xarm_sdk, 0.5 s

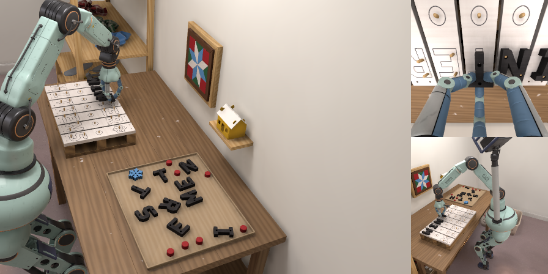R 392 329 114, 0 0 -100, 52 85 0, 16, tips 0 -15 147, 14 8 146, -16 9 147. Base. Camera -41 -1250 1077, 42 70 -58, 88 -46 9
arm.set_servo_cartesian([392.2, 329.1, 113.8, -179.9, -0.1, 148.7])
arm.set_gripper_position(97)
arm.move_thumb(0.0, -14.6, 147.1)
arm.move_index(13.7, 7.5, 146.3)
arm.move_middle(-15.8, 9.1, 147.0)
base.move(0.0, 0.0, 0.0)

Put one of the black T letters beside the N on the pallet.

arm.set_servo_cartesian([391.4, 328.8, 104.6, -178.8, 1.1, 148.3])
arm.set_gripper_position(7)
arm.move_thumb(-1.0, -6.8, 143.8)
arm.move_index(7.4, 4.0, 143.2)
arm.move_middle(-6.6, 1.6, 142.4)
